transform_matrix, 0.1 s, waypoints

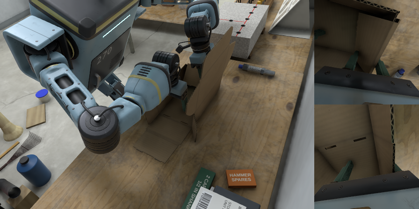R 399 -51 16, 1 11 -99, -99 12 1, 83. L 478 92 58, 22 -5 -98, 10 99 -3, 46. Base. Camera 726 -612 658, -42 58 -70, 87 47 -14
right matrix: -0.121 -0.993 0.008 0.399 -0.987 0.121 0.108 -0.051 -0.108 0.006 -0.994 0.016; gripper: 0.083
left matrix: -0.972 0.098 0.215 0.478 0.088 0.995 -0.054 0.092 -0.220 -0.034 -0.975 0.058; gripper: 0.046
base: 0.000 0.000 0.000

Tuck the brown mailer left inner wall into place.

right matrix: -0.123 -0.992 -0.026 0.398 -0.987 0.120 0.112 -0.052 -0.108 0.040 -0.993 0.004; gripper: 0.084
left matrix: -0.955 0.095 0.282 0.486 0.090 0.995 -0.032 0.092 -0.284 -0.006 -0.959 0.028; gripper: 0.042
base: 0.000 0.001 0.000
